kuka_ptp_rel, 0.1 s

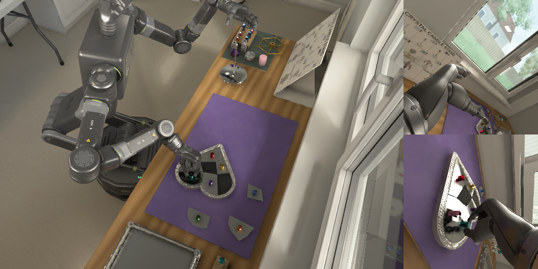R joints 92 91 -97 136 29 -74 45, 408 -442 42, 3 -53 -85, 100 3 2, 8, tips 15 29 124, 16 60 126, 7 44 65, -10 42 58, -22 41 53. L joints 56 14 5 102 72 -74 59, 582 121 331, 0 -100 -5, -100 0 -5, 96, tips 15 12 123, 21 -106 124, 4 -106 125, -13 -107 122, -28 -104 102. Torso joints 170. Base. Camera 468 -1047 1193, -2 57 -82, 100 5 1

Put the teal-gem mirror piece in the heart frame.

R: PTP_REL {A1 0.81, A2 0.53, A3 1.26, A4 0.04, A5 1.85, A6 -0.37, A7 -1.57}
R: GRIP(20.8)
R: SET_thumb({thumb_x 0.1, thumb_y -5.8, thumb_z 0.0})
R: SET_index({index_x 0.0, index_y 6.4, index_z -0.1})
R: SET_middle({middle_x 0.0, middle_y -1.0, middle_z 4.0})
R: SET_ring({ring_x 0.0, ring_y 0.0, ring_z 1.0})
R: SET_little({little_x 0.8, little_y -1.0, little_z 2.9})
